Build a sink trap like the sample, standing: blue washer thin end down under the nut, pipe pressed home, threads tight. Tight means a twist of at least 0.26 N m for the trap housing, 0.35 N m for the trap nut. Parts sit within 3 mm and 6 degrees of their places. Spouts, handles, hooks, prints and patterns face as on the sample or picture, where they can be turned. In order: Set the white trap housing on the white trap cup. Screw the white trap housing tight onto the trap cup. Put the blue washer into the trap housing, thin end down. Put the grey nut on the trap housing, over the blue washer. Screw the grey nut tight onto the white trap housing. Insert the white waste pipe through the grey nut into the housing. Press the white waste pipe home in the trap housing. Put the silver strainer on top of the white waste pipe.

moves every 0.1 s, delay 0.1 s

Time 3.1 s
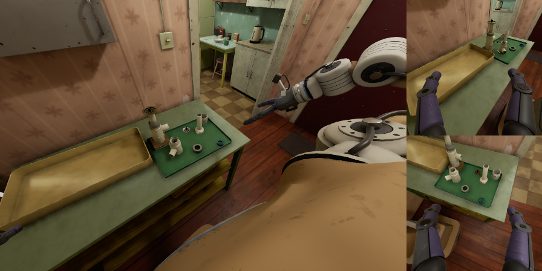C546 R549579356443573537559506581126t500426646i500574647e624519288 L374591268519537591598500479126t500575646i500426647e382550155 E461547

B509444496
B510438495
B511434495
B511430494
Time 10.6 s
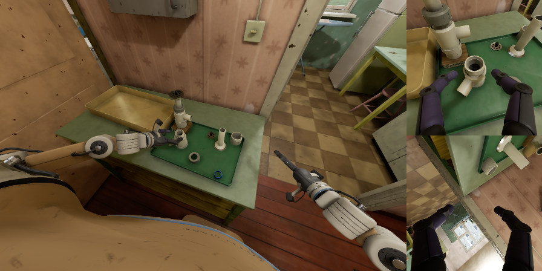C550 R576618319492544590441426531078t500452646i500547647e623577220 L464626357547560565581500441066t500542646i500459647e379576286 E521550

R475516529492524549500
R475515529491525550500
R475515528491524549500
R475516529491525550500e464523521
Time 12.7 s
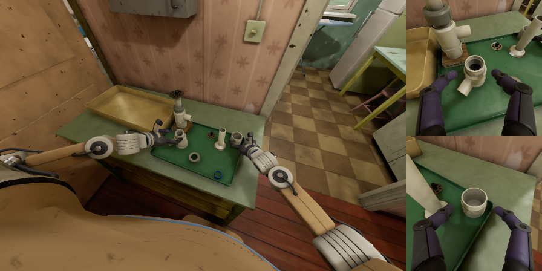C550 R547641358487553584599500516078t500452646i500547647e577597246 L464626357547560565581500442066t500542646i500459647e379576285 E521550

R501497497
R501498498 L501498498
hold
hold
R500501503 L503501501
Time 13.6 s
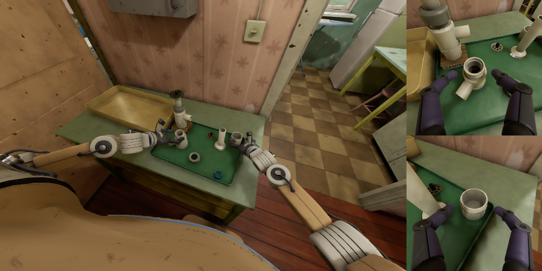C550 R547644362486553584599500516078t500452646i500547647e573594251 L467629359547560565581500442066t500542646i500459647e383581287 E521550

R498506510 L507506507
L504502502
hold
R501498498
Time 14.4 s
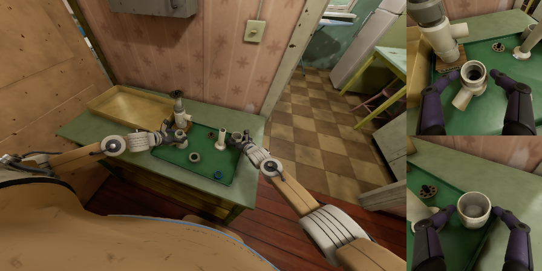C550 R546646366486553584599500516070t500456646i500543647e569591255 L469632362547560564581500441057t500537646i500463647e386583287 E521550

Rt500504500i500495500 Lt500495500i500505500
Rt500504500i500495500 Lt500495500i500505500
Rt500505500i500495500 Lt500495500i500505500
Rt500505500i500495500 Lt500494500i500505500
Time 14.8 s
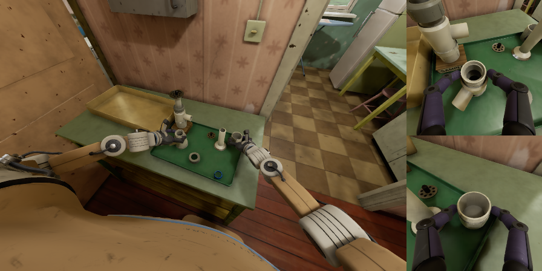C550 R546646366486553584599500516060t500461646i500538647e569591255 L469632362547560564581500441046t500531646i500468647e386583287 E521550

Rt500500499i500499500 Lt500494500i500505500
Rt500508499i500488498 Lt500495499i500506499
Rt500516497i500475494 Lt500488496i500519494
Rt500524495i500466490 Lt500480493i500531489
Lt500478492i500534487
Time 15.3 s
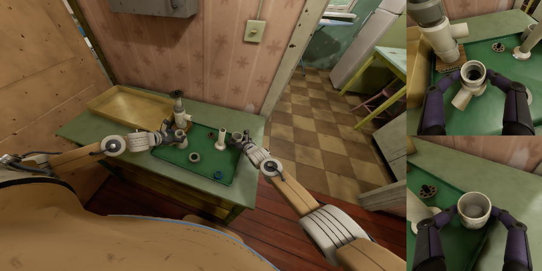C550 R546646366487553584599500516056t500463646i500536646e569591255 L469632362547560564581500441041t500528646i500470646e386583287 E521550

Rt500524494i500466490 Lt500478492i500534487
hold
hold
R500490495500498500500
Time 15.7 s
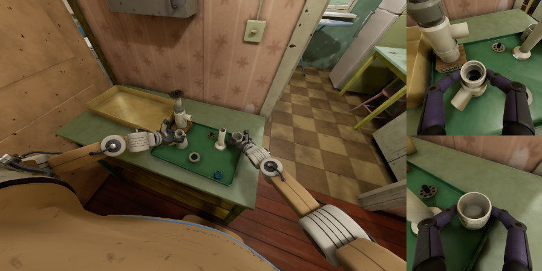C550 R546646366487553584599500516055t500464646i500535646e569591255 L469632362547560564581500441040t500527646i500471646e386583287 E521550

R500483488500495500500e520506490
R499482472500492500500e531513476
R496486456500490500500e533518465
R485492450500489500500e525518464
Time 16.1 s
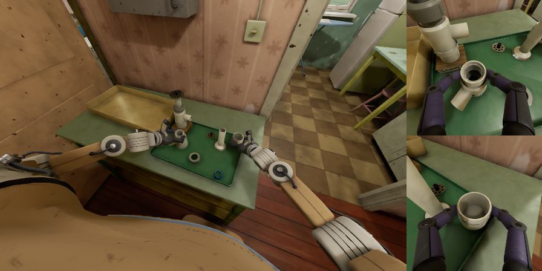C550 R545641356479553582597500525055t500464646i500535646e580597245 L469632362547560564581500441040t500527646i500471646e386583287 E521550

R473496453500489500500e513513471
R459499462500489500500e500510482
R452500471500489501500
R451502477500489501500
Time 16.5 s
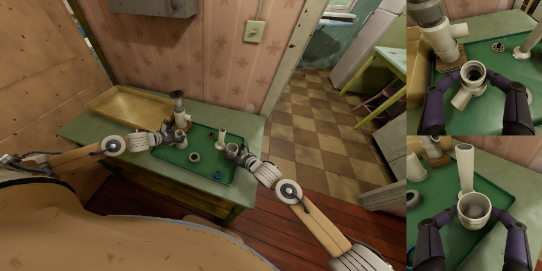C550 R530640341467554578592500540055t500464646i500535646e582601236 L469632362547560564581500441040t500527646i500471646e386583288 E521550

R457504482500490501500
R471507488500493500500
R483511493500495500500
R494511496501496500500
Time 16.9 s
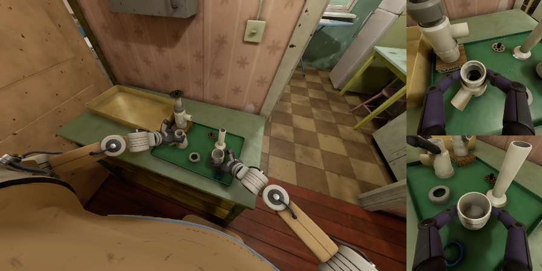C550 R516644336459554574587500549055t500464646i500535646e577602236 L469632362547560564581500441040t500527646i500471646e386583288 E521550

R499509498
R501505498
hold
hold
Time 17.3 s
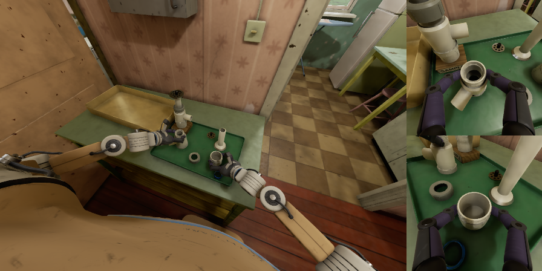C550 R516646335457553573586500551055t500464646i500535646e576603236 L469632362547560564581500441040t500527646i500471646e386583288 E521550

R501499499
Rt500518496i500474494 L501497499
Rt500506499i500491499 L501493499500503501500
Rt500499500i500501500 L503487498500506501500
Rt500497500i500503500 L508480495499511502500
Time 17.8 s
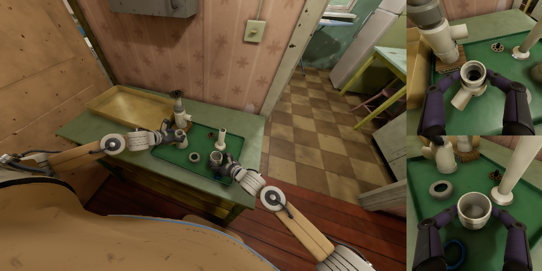C550 R516646336457553573586500551057t500463646i500537646e576603236 L469630362549561563579500438040t500527646i500471646e385581289 E521550

Rt500495500i500504500 L515476491498515503500
Rt500489500i500511500 L522478487497518503500
R501498498i500510500 L529482482497520503500
R503495494502499502500t500494500i500507500 L534485480498521502500
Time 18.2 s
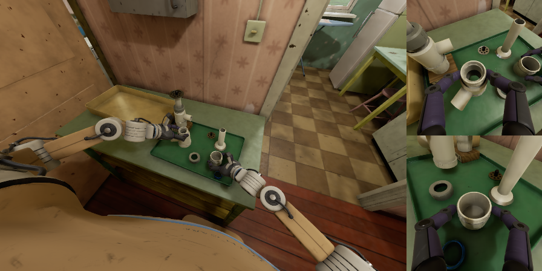C550 R516646335457553573586500551075t500453646i500545647e577603236 L478622357560564548562501421040t500527646i500471646e387577297 E521550

R507493489504499503500t500499500i500502500 L536487479499521501500
R512492480508499505500 L537487479499521500500
R516493474511500507500e520505469 L538487478499521500500
R515499477513500508500e515504472 L538487479499521500500
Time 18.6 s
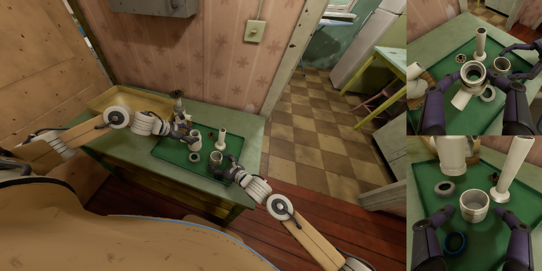C550 R520644329453543577586500552079t500452646i500547646e583605226 L493617348570565528536500407040t500527646i500471646e395578305 E521550

R509506486513499508500e504504483 L536489479499520499500
R503509496511499507500e495504494 L536490480500520498500
R498506502507499505500e491502503 L534492481500520497500
R498502503 L528497484500519497500
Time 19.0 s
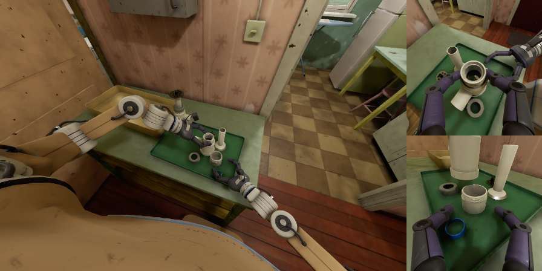C550 R521646326449527582585501553079t500452646i500547646e582606223 L507614340577564506509500400040t500527646i500471646e406578312 E521550

L522503487500517496500
L513506492501512497500
L506507495501508498500
L501504498
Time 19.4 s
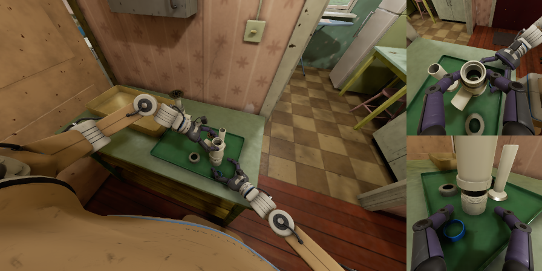C550 R521647327449526582585501553079t500452646i500547646e581606223 L513616336579561492490500401040t500527646i500471646e412579314 E521550

R500498499501500500500 L500501499500501500500
hold
hold
L501500499
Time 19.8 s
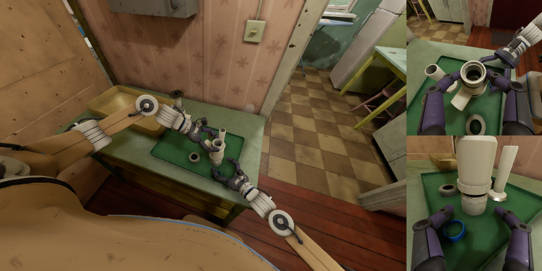C550 R521646327449526582585500553079t500452646i500547646e581606223 L513617336579561491489500401040t500527646i500471646e413579314 E521550

L501502499
L501506498
L501508498
L501507499
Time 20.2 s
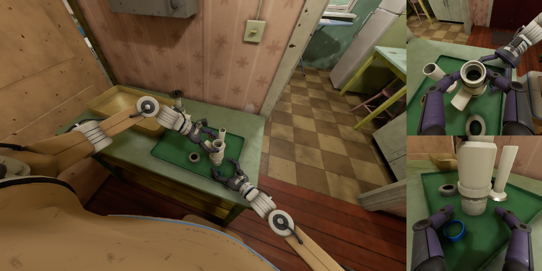C550 R521646327449526582585500553079t500452646i500547646e581606223 L514619336579561491489500401040t500527646i500471646e413580313 E521550

L500504499
L500501499
hold
hold
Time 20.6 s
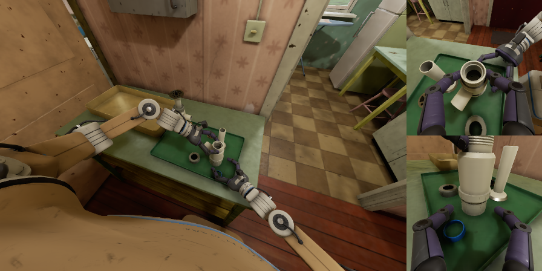C550 R521646327449526582585500553079t500452646i500547646e581606223 L514621336579561491489500401040t500527646i500471646e413580313 E521550

hold
Lt500489497i500518495
Lt500501500i500501500
Lt500502500i500498500
Lt500504500i500496500
Lt500511500i500490500
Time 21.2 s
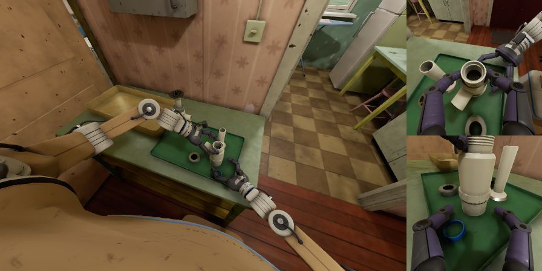C550 R521646327449526582585500553079t500452646i500547646e581606223 L514621336579561491489500401046t500530646i500468647e413580313 E521550

Lt500513500i500488500
R500499499 Lt500509500i500492500
Li500497500
hold
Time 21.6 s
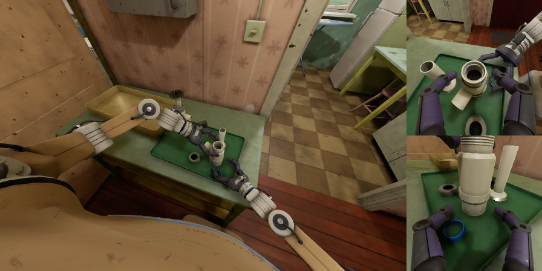C550 R521647327449526582585500553079t500452646i500547646e581606223 L514621336579561491489500401067t500542646i500459647e413580313 E521550

hold
L500499498501501502500
L501498498501501504500
L502497498502501508500
L502497499503501513500
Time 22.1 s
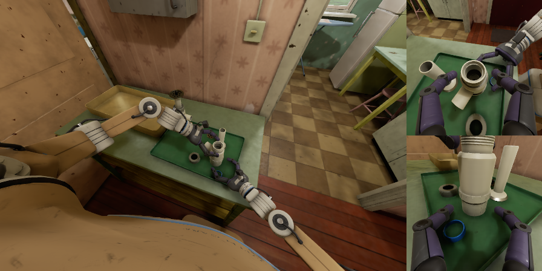C550 R521647327449526582585500553079t500452646i500547646e581606223 L514621336575565491488501401066t500542646i500459647e415579315 E521550

L502497499504501517500
L503496499504502519500e529473523
L503496498503502520500e532465525
L503496499503502520500e536460523
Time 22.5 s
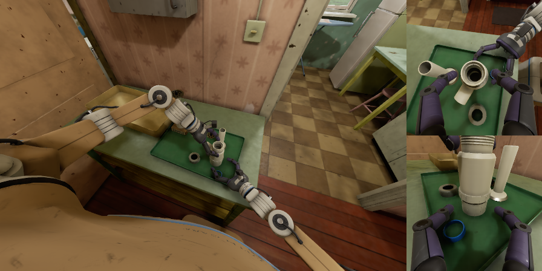C550 R521647327449526582585500553079t500452646i500547646e581606223 L514621336557582493485503401066t500542646i500459647e426569323 E521550

L502497499504503520500e538461518
L502497498504503520500e543459514
L502497498503503521500e547461508
L503496498503502521500e551462502
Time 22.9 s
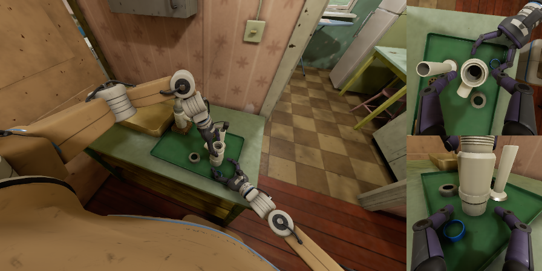C550 R521647327449526582585500553079t500452646i500547646e581606223 L514621336532595496480503402066t500542646i500459647e442553329 E521550

L503497498503502520500e551465496
L502497498503502519500e550468490
L502497499502502516500
L501497499502502511500
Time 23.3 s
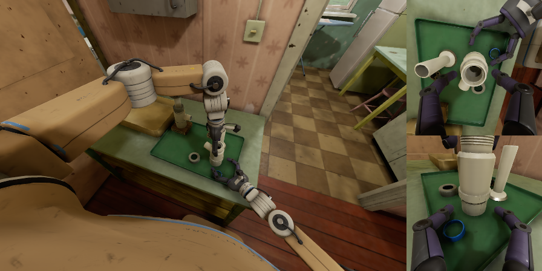C550 R521647327449526582585500553079t500452646i500547646e581606223 L515620336506600500477501403066t500542646i500459647e461541326 E521550

L500498499501501506500
L499499499
L499499498500500501500
hold
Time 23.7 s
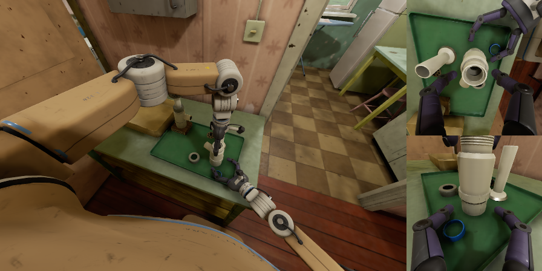C550 R521647327449526582585500553079t500452646i500547646e581606223 L515620336500600500476500403066t500542646i500459647e466539324 E521550

hold
R497500502 L499500499e501495499
R495501507
R491502513500501500500 L500501498
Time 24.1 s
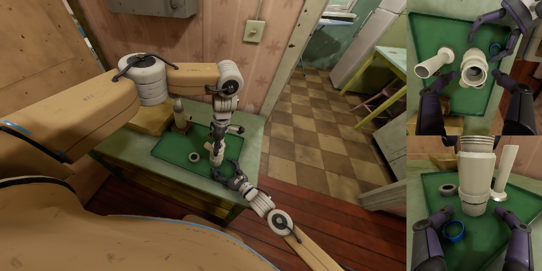C550 R520647328449526582585500553079t500452646i500547646e579606225 L515620336500600501476500403066t500542646i500459647e466538324 E521550

R489504516
R490504514
R493502510
R496500504
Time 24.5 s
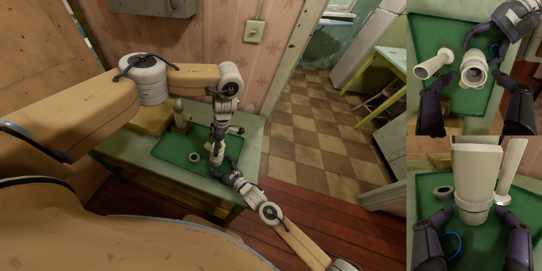C550 R516649334449526582585500552079t500452646i500547646e574605230 L515621336500600500476500403066t500542646i500459647e466538323 E521550

hold
R500499499
Rt500505500i500495500 Lt500495500i500505500
hold
Rt500505500i500495500 Lt500495500i500505500
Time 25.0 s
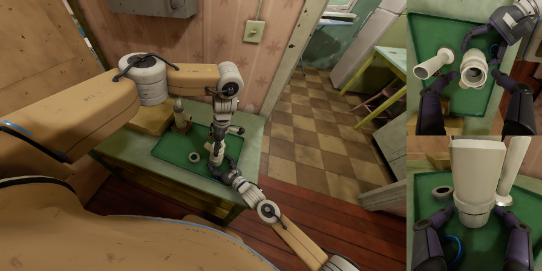C550 R516649334449526582585500552072t500455646i500544646e573605231 L515621336500600500476500403060t500538646i500462647e466538323 E521550

Rt500504500i500495500 Lt500495500i500505500
Rt500504500i500495500 Lt500495500i500505500
Rt500504500i500495500 Lt500495500i500505500
Rt500505500i500495500 Lt500495500i500505500
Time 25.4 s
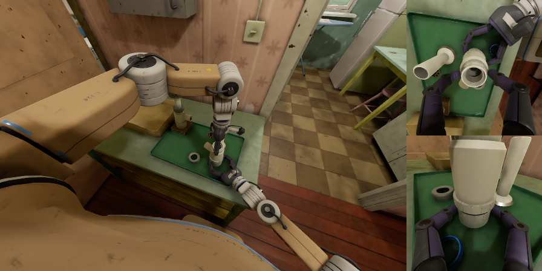C550 R516649334449526582585500552062t500460646i500539646e573605231 L515621336500600500476500403049t500533646i500467647e466538323 E521550

Rt500505500i500495500 Lt500495500i500505500
Rt500501500i500495500 Lt500495500i500505500
Rt500512498i500481497 Lt500494499i500509498
Rt500526493i500462488 Lt500481494i500529490
Rt500537487i500449477 Lt500469487i500545478
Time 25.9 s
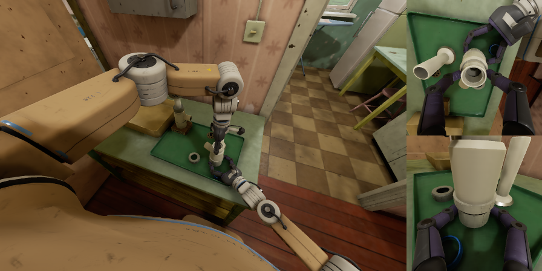C550 R516649334449526582585500552056t500463646i500536647e573605231 L515621336500600500476500403042t500529646i500470647e466538323 E521550

Lt500465484i500549474
Rt500538486i500449475 Lt500465484i500549473
hold
Ri500448475
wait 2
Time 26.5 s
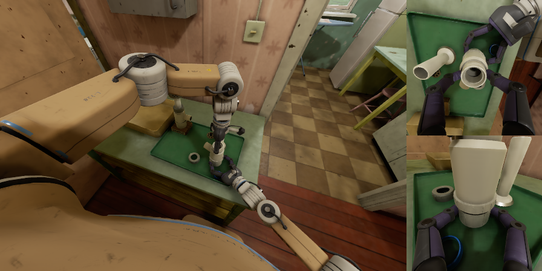C550 R516649334449526582585500552054t500465645i500535646e573605231 L515621336500600500476500403039t500527645i500471646e466538323 E521550

hold
L498498499
R499499500
L498498498
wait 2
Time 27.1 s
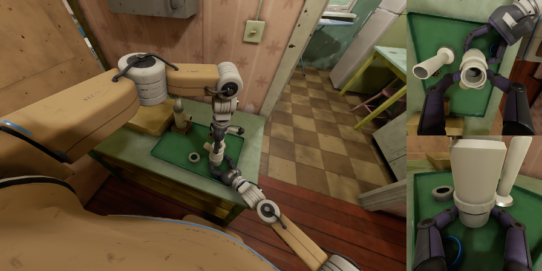C550 R515649335449526582585500553054t500465645i500535646e573605231 L515621336500600501476501403039t500527645i500471646e466538324 E521550

hold
L500498499499525500500e504482497
L500498499499549500500e505474498
L499498498499561500500
L499498498499562500500
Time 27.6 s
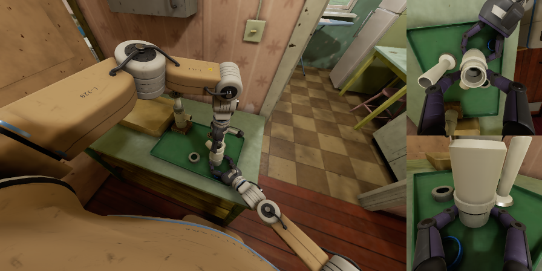C550 R516649335449526582585500552054t500465645i500535646e573605231 L515621336500600500437500422039t500527645i500471646e467531323 E521550

L499499499500563500500
L499498498500564500500
L499498498500563500500
L499498499500563500500
